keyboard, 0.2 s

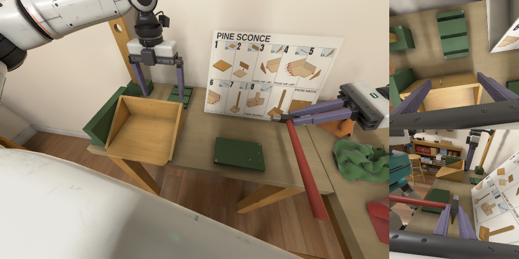R 306 291 272, -86 50 13, 14 0 99, 21. L -116 299 402, 0 100 -2, 98 -1 -19, 128. Base. Head 20 52. Camera 415, 0 79 62, 100 0 0

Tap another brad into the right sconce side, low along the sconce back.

R> x21 L> d23 r16 s29 i2 e8 l2 x29
